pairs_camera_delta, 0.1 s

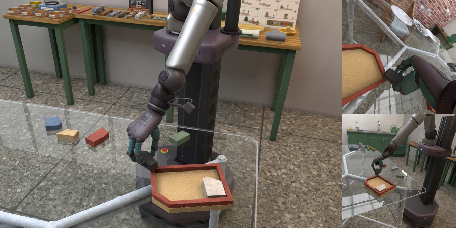R -75 125 938, -1 86 51, -73 34 -59, 32, tips 15 21 124, 24 67 126, 6 68 126, -10 42 57, -22 42 51. Base. Camera 659, 2 -86 -51

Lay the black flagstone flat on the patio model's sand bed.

position x=+54 y=+23 z=-40 rotation rx=-0.2 ry=+10.9 rz=+6.5 grip=-15 thumb thumb_x=+1 thumb_y=+18 thumb_z=-4 index index_x=-1 index_y=-8 index_z=-2 middle middle_x=+0 middle_y=-10 middle_z=-3 ring ring_x=+0 ring_y=+1 ring_z=+0 little little_x=+0 little_y=+0 little_z=+0 | base forward=+0 left=+0 turn_left=+0.0
